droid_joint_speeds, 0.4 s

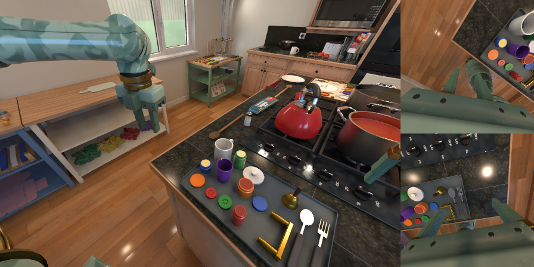R joints 134 59 -116 113 -105 109 -145, 412 -298 239, 0 0 -100, -35 -94 0, 110. L joints 143 56 -125 114 147 -104 82, 408 289 250, 0 0 -100, 1 -100 0, 36. Torso joints 371. Base. Head 21 39. Camera 135 28 504, 73 27 -63, 35 -94 0

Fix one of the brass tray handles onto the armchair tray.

[0.01, 0.03, -0.01, 0.02, -0.01, 0.00, -0.02, 0.00, 0.01, -0.02, 0.00, 0.02, 0.01, 0.01, 0.03, 0.67, 0.000, -0.014, -0.026, 0.030, 0.00, 0.00]
